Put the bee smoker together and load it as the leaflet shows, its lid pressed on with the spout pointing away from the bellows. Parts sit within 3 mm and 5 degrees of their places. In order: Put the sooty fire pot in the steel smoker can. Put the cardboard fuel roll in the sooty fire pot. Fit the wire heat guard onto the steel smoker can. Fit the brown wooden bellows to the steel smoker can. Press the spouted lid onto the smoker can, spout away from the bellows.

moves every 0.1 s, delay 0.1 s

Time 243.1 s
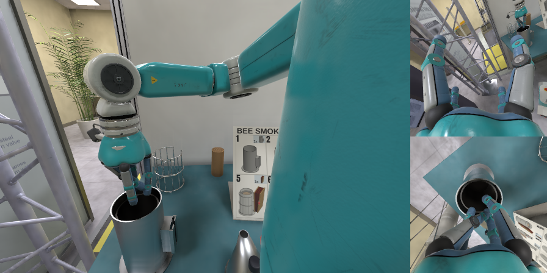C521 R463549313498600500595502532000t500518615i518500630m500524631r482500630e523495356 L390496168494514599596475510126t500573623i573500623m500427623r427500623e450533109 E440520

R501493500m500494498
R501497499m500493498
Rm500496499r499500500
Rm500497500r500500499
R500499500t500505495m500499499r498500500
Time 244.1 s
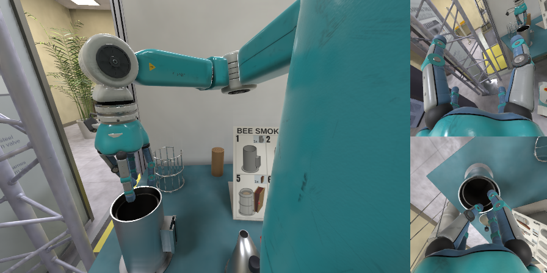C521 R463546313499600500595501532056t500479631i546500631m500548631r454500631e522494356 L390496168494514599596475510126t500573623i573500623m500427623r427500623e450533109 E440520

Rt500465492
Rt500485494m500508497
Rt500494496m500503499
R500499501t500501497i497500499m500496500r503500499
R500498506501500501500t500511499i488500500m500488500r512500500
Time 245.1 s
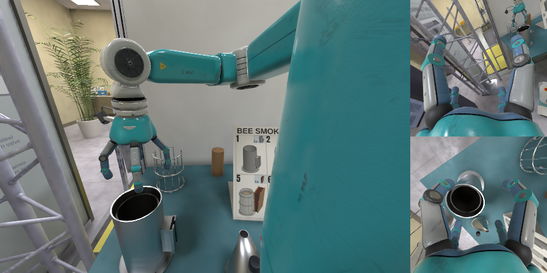C521 R463544328491599506592506539099t500443624i556500624m500556623r444500624e534489359 L390496168494514599596475510126t500573623i573500623m500427623r427500623e450533109 E440520

R505495558508492507500t500505500i489500500m500489500r511500500
R508497558509492506500t500507500i491500500m500490500r510500500
R514502557510493504500t500508500i495500500m500495500r504500500
R519505556509493502500t500509500i496500500m500496500r504500500
R525507553507492498500t500500499i499500500m500499500r501500500
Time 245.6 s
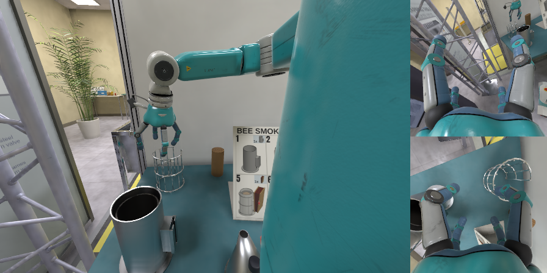C521 R468544360479596521585507552077t500452624i543500624m500543623r456500624e551481360 L390496168494514599596475510126t500573623i573500623m500427623r427500623e450533109 E440520

R532507549504492495500t500505499i485500497m500485497r515500497
R539507543500492493500t500503500i499500500m500499500r502500500
R544507539497492491500t500511499i487500498m500487498r513500498
R547508536494493490500t500502500i506500501m500506501r494500501
R548510532491493491500r495500500
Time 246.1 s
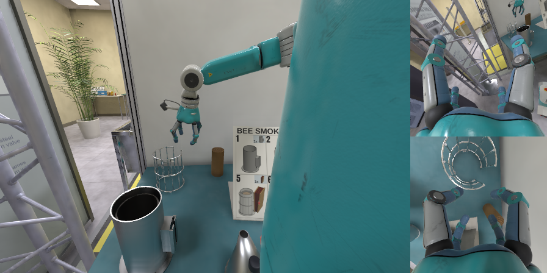C521 R488548385488597519576497565060t500461623i534500623m500534622r465500623e563475358 L390496168494514599596475510126t500573623i573500623m500427623r427500623e450533109 E440520

R547514528490493492500
R544517524491493494500
R536517519493494495500
R528515514495496497500
R519510509496497498500
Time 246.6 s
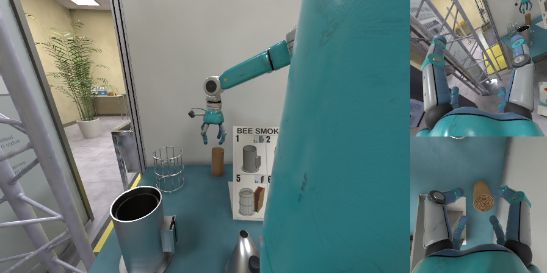C521 R511557398498600502568499574069t500459623i541500623m500541623r459500623e567477357 L390496168494514599596475510126t500573623i573500623m500427623r427500623e450533109 E440520

R511505505
R505502502
hold
R500499500500500500500
hold
R500499500
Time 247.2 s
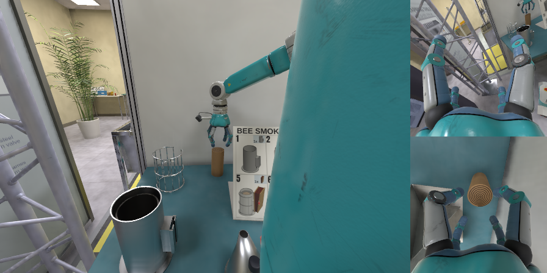C521 R516560400499600500566501575069t500459623i541500623m500541623r459500623e567478357 L390496168494514599596475510126t500573623i573500623m500427623r427500623e450533109 E440520

R500504500
R499510501
R499517501
R500521501500500501500t500504500i496500500m500496500r504500500e494509501
R501517500t500505500i495500500m500495500r505500500e495507501
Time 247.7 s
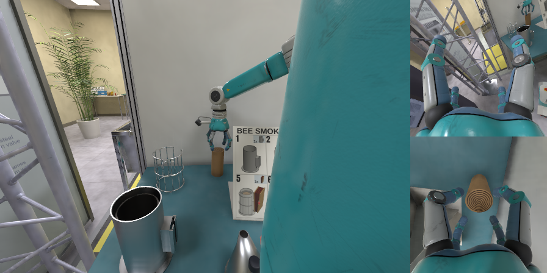C521 R516567401499600500566501575068t500459623i541500623m500541623r459500623e565482358 L390496168494514599596475510126t500573623i573500623m500427623r427500623e450533109 E440520

R500509500i495500500m500495500
R501504500t500505500i495500500m500495500r505500500
Rt500505500i495500500m500495500r505500500
Ri495500500m500495500r505500500
Rt500505500i494500500m500495500r505500500
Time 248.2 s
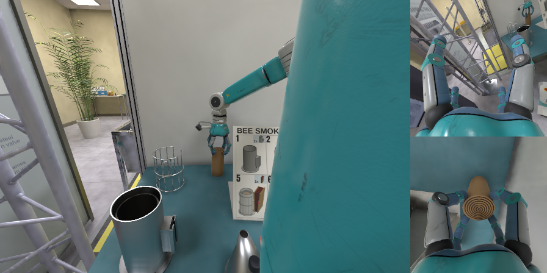C521 R515570401499600500566501575054t500467623i534500624m500534624r466500623e564483358 L390496168494514599596475510126t500573623i573500623m500427623r427500623e450533109 E440520

Rt500500501i499500500m500499500r501500500
Rt500504499i492500498m500493498r507500499
Rt500509497i486500495m500486495r513500496
Rt500513496i481500494m500482494r518500495
R500498499i483500494r517500494
R500492499
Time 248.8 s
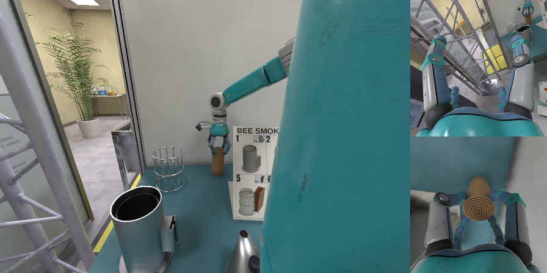C521 R515570401499600500566501575051t500468623i532500623m500532623r468500623e564483358 L390496168494514599596475510126t500573623i573500623m500427623r427500623e450533109 E440520

R498484500
R491472498501500501500r516500495
R483462495503500501500
R475454494504500502500
R469451492504500503500
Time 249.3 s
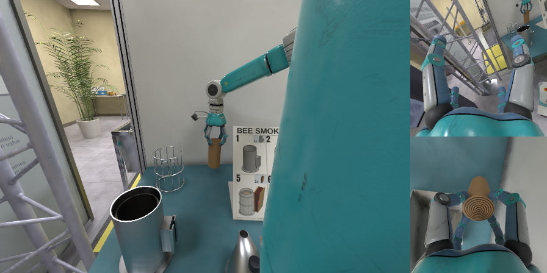C521 R508554399497600504566500575051t500468623i532500623m500532623r468500623e565475358 L390496168494514599596475510126t500573623i573500623m500427623r427500623e450533109 E440520

R466451491505500503500
R466451491506500502500
R465452491506500503500
R463455489506500504500
R457465484506500505500
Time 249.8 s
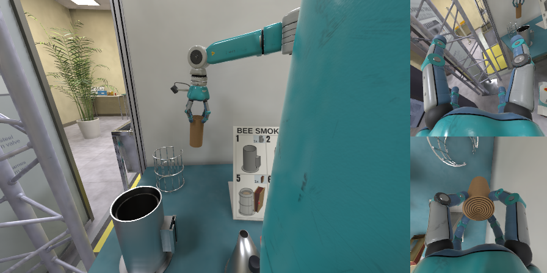C521 R489528395491599515566495575051t500468623i532500623m500532623r468500623e560469359 L390496168494514599596475510126t500573623i573500623m500427623r427500623e450533109 E440520

R452477479507500507500
R449487474508500508500
R451493469507500509500
R457495461503499508500
R465494454499499505500
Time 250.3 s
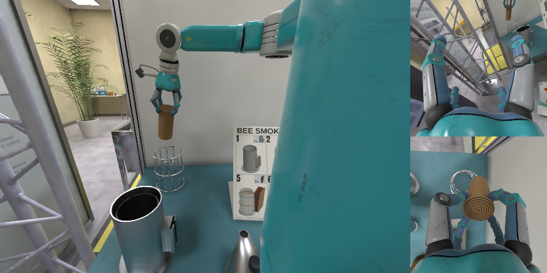C521 R462521379477594525567496575051t500468623i532500623m500532623r468500623e546473361 L390496168494514599596475510126t500573623i573500623m500427623r427500623e450533109 E440520

R476494448496499501500
R486494444493499497500
R496494442491500495500e479498499 Le501500500
R503495441491500493500
R509496441491499492500
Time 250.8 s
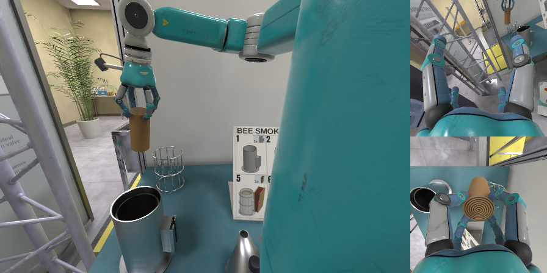C521 R455518348483598513566502575051t500468623i532500623m500532623r468500623e534474360 L390496168494514599596475510126t500573623i573500623m500427623r427500623e450533109 E440520

R512498442492499492500
R513501445493500492500
R514505449494500492500
R512507458496500494500
R510507468497500496500
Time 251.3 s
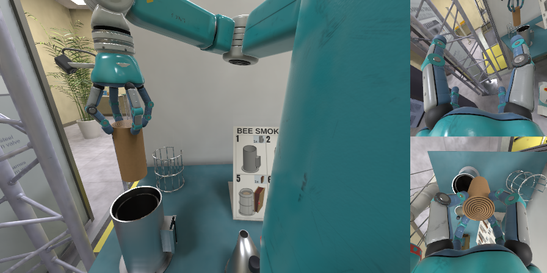C521 R462520319496600501566501575051t500468623i532500623m500532623r468500623e524477358 L390496168494514599596475510126t500573623i573500623m500427623r427500623e450533109 E440520

R507505478498500497500
R505503487499500498500
R503501494499500499500
hold
hold
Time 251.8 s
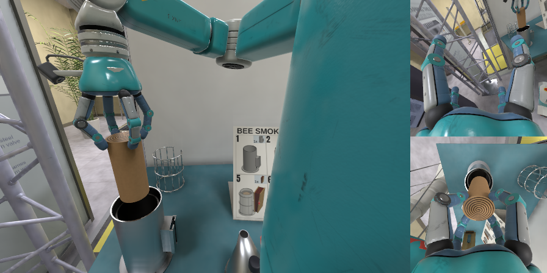C521 R464523312500600499566501575051t500468623i532500623m500532623r468500623e521478357 L390496168494514599596475510126t500573623i573500623m500427623r427500623e450533109 E440520

hold
R501503500499500500500
R502509500498500499500
R502517500498500499500
R501524500
R500530500
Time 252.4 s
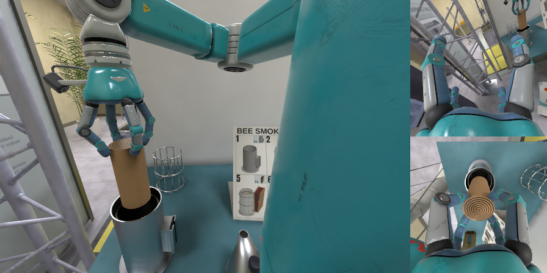C521 R465529312501600497566502575051t500468623i532500623m500532623r468500623e522483358 L390496168494514599596475510126t500573623i573500623m500427623r427500623e450533109 E440520

R500533500
R501535500t500512496i484499495m500484496r516499495
R501534500
R501529499
R501523499i484499495m500484495r516499495
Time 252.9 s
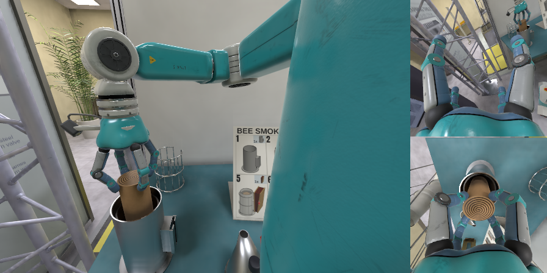C521 R465548312501600497566502575051t500468623i532500623m500532623r468500623e523493356 L390496168494514599596475510126t500573623i573500623m500427623r427500623e450533109 E440520

R500517500i484499495r516499495
R500513500i484499495r516499495
R501510499i484499495r516499495
R501508500i484499495r516499495
R501504500i484499495r516499495
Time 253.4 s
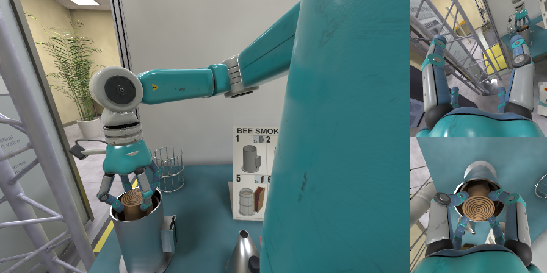C521 R465556312501600497566502575051t500468623i532500623m500532623r468500623e524497355 L390496168494514599596475510126t500573623i573500623m500427623r427500623e450533109 E440520

Ri484499495r516499495
Ri484499495r516499494
Ri484499495r516499494
Ri484499495r516499495
R500499500i484499495r516499495
R500500500
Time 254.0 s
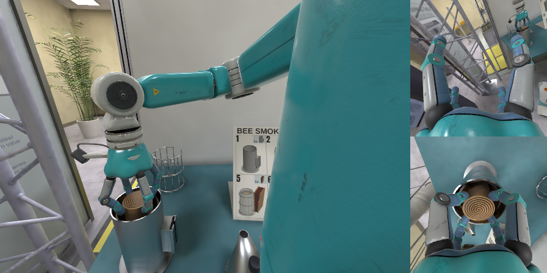C521 R465557312501600497566502575051t500468623i532500623m500532623r468500623e524497355 L390496168494514599596475510126t500573623i573500623m500427623r427500623e450533109 E440520

R500501500501500501500i484499495r516499495
R500502500i484499495r516499495
R500502500i484499495r516499495
R500501500i484499495r516499495
Ri484499495r516499495
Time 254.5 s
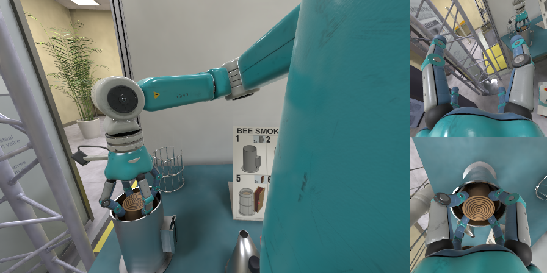C521 R464559312500600498566502575051t500468623i532500623m500532623r468500623e524498355 L390496168494514599596475510126t500573623i573500623m500427623r427500623e450533109 E440520

Ri484499495r516499495
Ri484499495r516499495
Ri484499495r516499495
Rt500509497i488499496m500488496r512499496
R500499500t500503499i496500499m500496499r504500499
Rt500499500i501500500m500501500r499500500
Rt500498500i502500500m500502500r498500500
Rt500497500i503500500m500503500r497500500
hold
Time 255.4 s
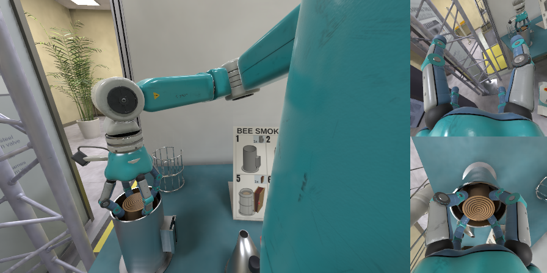C521 R464559312500600497566502575055t500466623i534500623m500534623r466500623e523498355 L390496168494514599596475510126t500573623i573500623m500427623r427500623e450533109 E440520

Ri503500500
Rm500502500
Ri503500500m500502500
Ri504500500
Rm500502500
Rm500503500
Ri504500501
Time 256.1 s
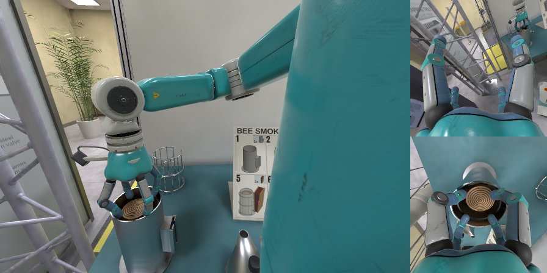C521 R464559312500600498566502575058t500464623i535500623m500536623r464500623e523498355 L390496168494514599596475510126t500573623i573500623m500427623r427500623e450533109 E440520

hold
R499499500501500501500i504500501
R497499501502500501500t500504500i498500500m500498500r503500500
Rt500512500i489500500m500489500r511500500
Ri489500500
Rt500512500i489500500m500489500r511500500
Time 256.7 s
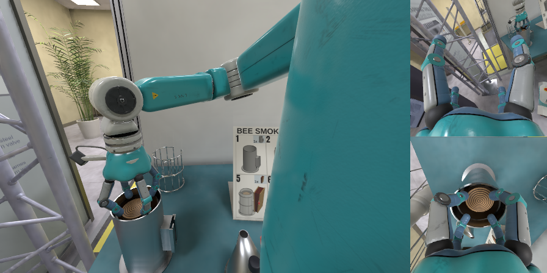C521 R463559313499600499566501575043t500473623i529500623m500530623r471500623e523498355 L390496168494514599596475510126t500573623i573500623m500427623r427500623e450533109 E440520

R501499499t500510500i488500500m500488500r511500500
Rt500505500i495500500m500490500r509500500
Rt500505500i495500500m500495500r505500500
Rt500501500i499500500m500499500r501500500
Rt500505499i493500498m500495498r505500498
Rt500501500i497500500m500498500r502500500
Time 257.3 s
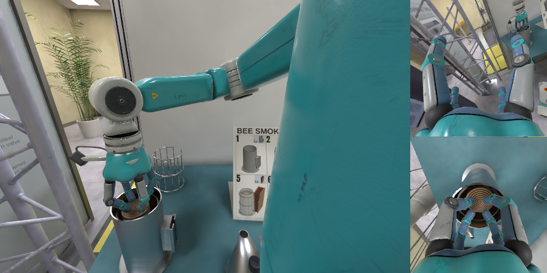C521 R464559313499600499566501575023t500482623i519500623m500519623r481500623e523498355 L390496168494514599596475510126t500573623i573500623m500427623r427500623e450533109 E440520

Rt500504499i494500498m500494498r506500498
R500502500t500499501i501500501m500500501r500500501
R500505500
R501506500i502500501
R501505499t500499500
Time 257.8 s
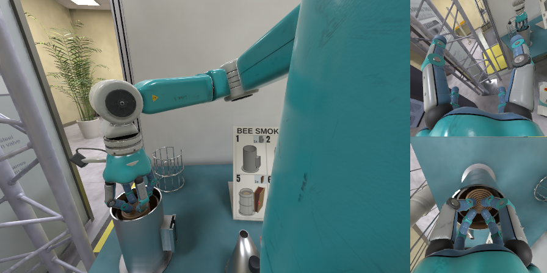C521 R463561313499600499566501575019t500484623i516500623m500516623r484500623e523499355 L390496168494514599596475510126t500573623i573500623m500427623r427500623e450533109 E440520

R501503499501500500500
R501503498502500499500
Rt500499500
R501503498501500500500
R502503498501502500500r498500501
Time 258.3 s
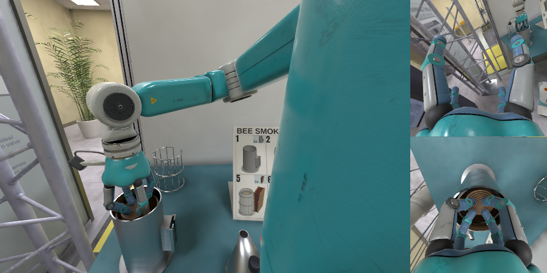C521 R463561312499600501566500575019t500484623i516500623m500516623r484500623e522499354 L390496168494514599596475510126t500573623i573500623m500427623r427500623e450533109 E440520

R502503498501504500500t500498501
R502503498500506499500m500501501
R503503499499507499500i501500501
R503503499500507500500
R503503499500507500500
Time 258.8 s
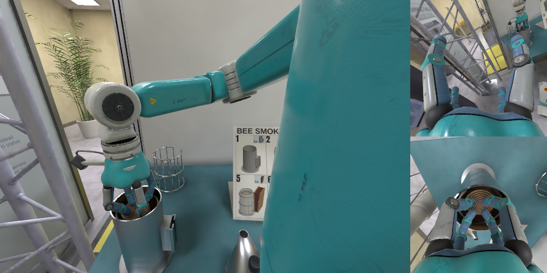C521 R464561312499600502573499569019t500484623i516500623m500516623r484500623e522500354 L390496168494514599596475510126t500573623i573500623m500427623r427500623e450533109 E440520

R503503498500507499500r497500501
R503503499500507499500
R502503499500507500500m500502501r497500502
R503503499500507500500t500497502
R503503498499507499500r497500502
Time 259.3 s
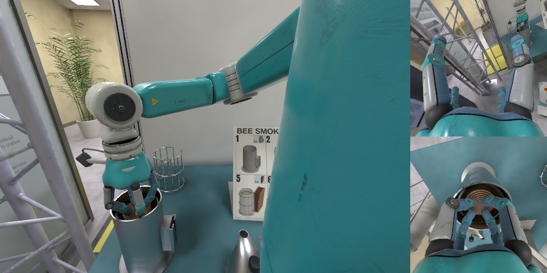C521 R464561312499600502581499559019t500484623i516500623m500516623r484500623e522501354 L390496168494514599596475510126t500573623i573500623m500427623r427500623e450533109 E440520

R503503499499507499500i502500501
R503503499500506500500i502500500
R503503499500505500500r496500501
R502503500
R502503501499501500500t500496501i501500500m500502500
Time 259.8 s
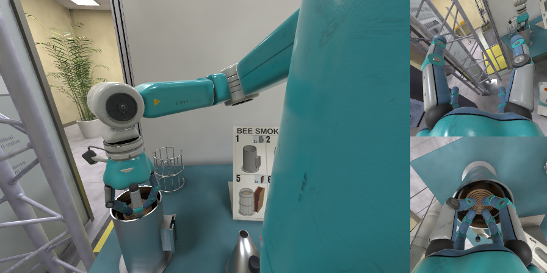C521 R465561311499600502587500550019t500484623i518500623m500516623r484500623e523501354 L390496168494514599596475510126t500573623i573500623m500427623r427500623e450533109 E440520

R503504502i499500500
R503503502498500500500
R502498502
R502493501i499500500m500502501r497500502
R501486500t500499500m500500501
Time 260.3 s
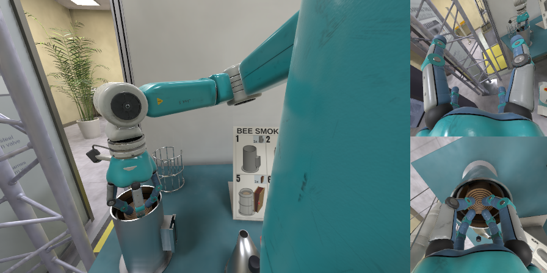C521 R466560312499600499587501549024t500481624i517500623m500518623r481500624e525501355 L390496168494514599596475510126t500573623i573500623m500427623r427500623e450533109 E440520

R500481499t500502499m500499500r502500499
R500483500t500503499
R500489500
R500494500
Rr501500500
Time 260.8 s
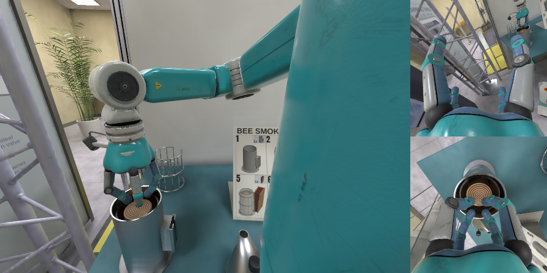C521 R465553312499600499587501549021t500483623i516500623m500517623r482500623e524497355 L390496168494514599596475510126t500573623i573500623m500427623r427500623e450533109 E440520

hold
R501499500
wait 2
R500495505501501501500t500492500i509500500m500508500r492500500
R500490512502502503500t500483500i517500500m500516500r483500500
R500483524504504507500t500476500i525500500m500524500r476500500
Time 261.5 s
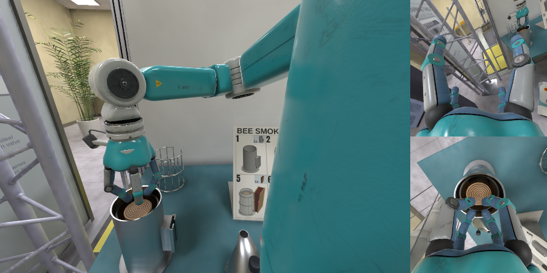C521 R465552314498600500587502548027t500480623i519500623m500520623r481500623e526496356 L390496168494514599596475510126t500573623i573500623m500427623r427500623e450533109 E440520

R501479536505506510500t500473500i528500500m500528500r472500500
R501480547507508513500t500472500i530500500m500530500r470500500
R500484555509509514500t500472500i530500500m500530500r470500500
R499490558507510510500t500476499i527500499m500527499r473500499e531482504
R498496560504510505500t500484499e521485502
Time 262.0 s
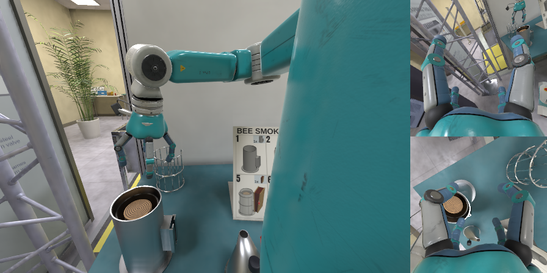C521 R465543338478596514592515537107t500439624i560500624m500560624r440500624e544485360 L390496168494514599596475510126t500573623i573500623m500427623r427500623e450533109 E440520

R498507559498510499500i509500499
R499516557493509493500t500497500
R498520554490508491500
R498520551490508490500
R499517542492507491500
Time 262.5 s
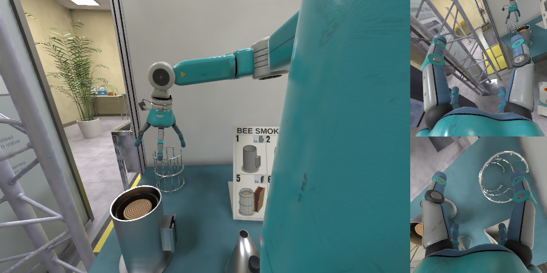C521 R464550370488599508598510519126t500427623i573500623m500573623r427500623e540487360 L390496168494514599596475510126t500573623i573500623m500427623r427500623e450533109 E440520

R499513533494505493500
R500508523497504496500
R500504513499503498500
R501501506500501499500
hold
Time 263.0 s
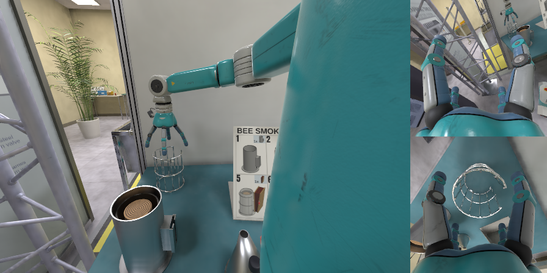C521 R464556383498600500599502511126t500427623i573500623m500573623r427500623e532490359 L390496168494514599596475510126t500573623i573500623m500427623r427500623e450533109 E440520

hold
R500499499500500500500
hold
hold
R501504500
R501510499500501500500
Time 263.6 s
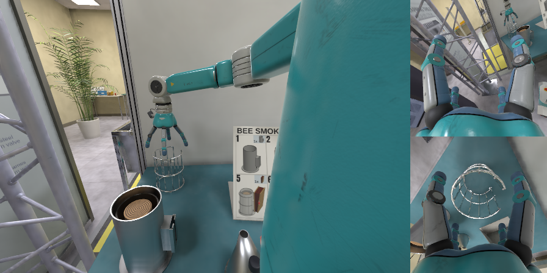C521 R463556383498600500599502511126t500427623i573500623m500573623r427500623e531491358 L390496168494514599596475510126t500573623i573500623m500427623r427500623e450533109 E440520

R501518499
R500522500t500505500i495500500m500495500r505500500
R500518499r506500500
R500510500t500505500i495500500m500495500
R501504500t500504500i496500500m500495500r505500500
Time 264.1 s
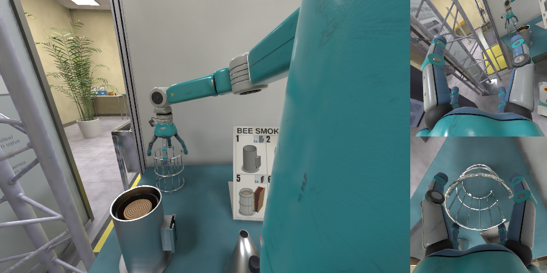C521 R464566383499600500599501510124t500431623i568500623m500568623r432500623e530495357 L390496168494514599596475510126t500573623i573500623m500427623r427500623e450533109 E440520

Rt500503500i495500500m500495500r505500500
Rt500503500m500495500r505500500
Rt500503500i496500500m500496500r505500500
Rt500503500i501500500m500495500r499500500
Rt500501501i496500501m500496501r504500501
Rt500505502i489500502m500490502r511500502
Rt500510502i481500502m500485502r519500502
Rt500511502i483500502m500484502
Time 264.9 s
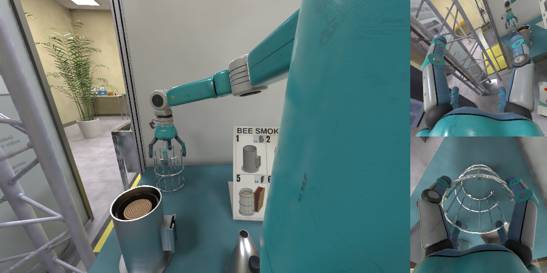C521 R464567383499600500599502510112t500435624i562500624m500561623r439500623e530496357 L390496168494514599596475510126t500573623i573500623m500427623r427500623e450533109 E440520

hold
R500498499
R500492499r515500502
R500485498501501500500
R501474491502504502500
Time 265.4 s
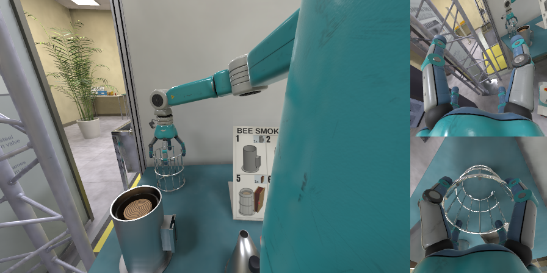C521 R463565383498600500600502510110t500436624i561500624m500560623r440500623e531494358 L390496168494514599596475510126t500573623i573500623m500427623r427500623e450533109 E440520

R502465482504507505500
R502459472505510507500
R502457464506513509500
R501456461506514510500
R501456460505514511500i485499502r514499502
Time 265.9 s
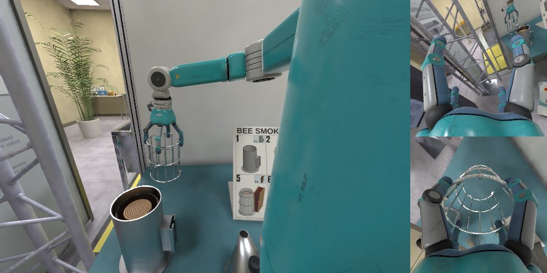C521 R464545369487599511599514493110t500436624i561500624m500560623r440500624e544483360 L390496168494514599596475510126t500573623i573500623m500427623r427500623e450533109 E440520

R501455460503514510500i485499502r514499502
R501456460501514508500i485499502r515499502
R500456460498513506500i485499502r515499501
R500458460495514504500i485498502r515498501
R501467455491516499500i485498502r515498501
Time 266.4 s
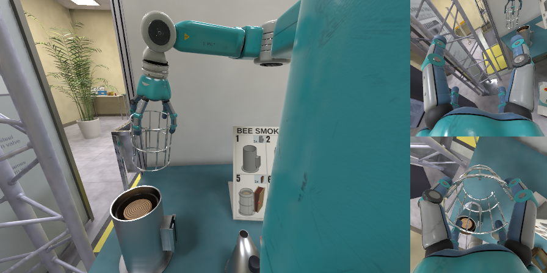C521 R464521348476595518590529468110t500436624i561500623m500560623r441500624e544475361 L390496168494514599596475510126t500573623i573500623m500427623r427500623e450533109 E440520

R500479450488517495500i484498502m501485502r514498502
R499494449488518492500i484498502m501485502r514498502
R500505452489518490500i484498502m501485502r514498502
R501510460491515490500i485498502m501485502r514498502
R500511470494511492500i485498502m501486502r515498501
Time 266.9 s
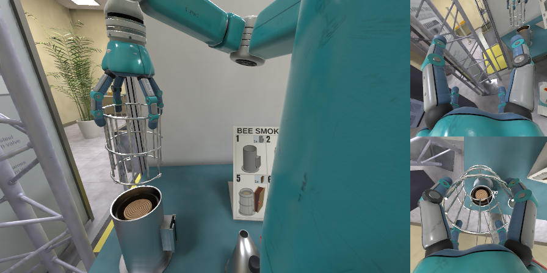C521 R464516321492600504577509436110t500436624i561500624m500560623r440500624e526478359 L390496168494514599596475510126t500573623i573500623m500427623r427500623e450533109 E440520

R500508480497507495500i485498502m501486502r515498501
R501504488498504497500i485498502m501486502r515498501
R501501494i484497502m501485502r514498502
Ri484497502m501485502r514497502
Ri484497502m501485502r514497502
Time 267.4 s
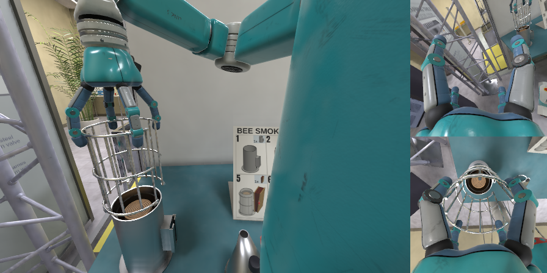C521 R464520313500600499570500429110t500436624i561500624m500560623r440500624e520480357 L390496168494514599596475510126t500573623i573500623m500427623r427500623e450533109 E440520

Ri485497502m501486502r514497502
R501499500i485497502m501486502r514497502
R501503500500502501500i484497502m501486502r514497501
R501507499501503502500i484497502m501486502r514497501
R501509499i484497502m501486502r514497501
R500509500i484497502m501486502r514497502
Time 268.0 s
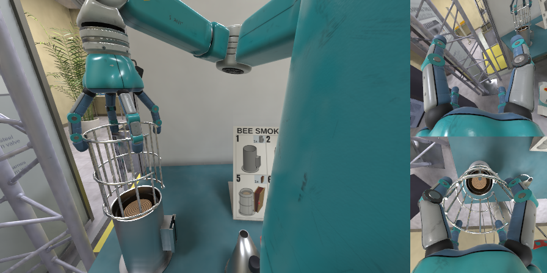C521 R464523313498600500569502427110t500436624i561500624m500560623r441500623e521482357 L390496168494514599596475510126t500573623i573500623m500427623r427500623e450533109 E440520

R500508500i484497502m501486502r514497502
R501506500i484497502m501486502r514497502
Ri484497502m501486502r514497502
Ri484497502m501486502r514497501
R500499499i484497502m501486502r514497501
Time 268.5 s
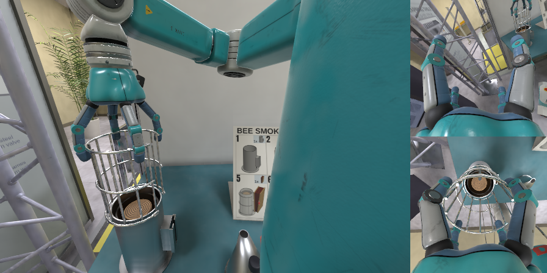C521 R464526313498600500569502427110t500436624i561500624m500560623r440500624e521483357 L390496168494514599596475510126t500573623i573500623m500427623r427500623e450533109 E440520

Ri484497502m501486502r514497501
R500500500i484496502m501486502r514497502
R501504500i484496502m501486502r514496502
R501511500i484496502m501486502r514496502
R501522500i484496502m501486502r514496502
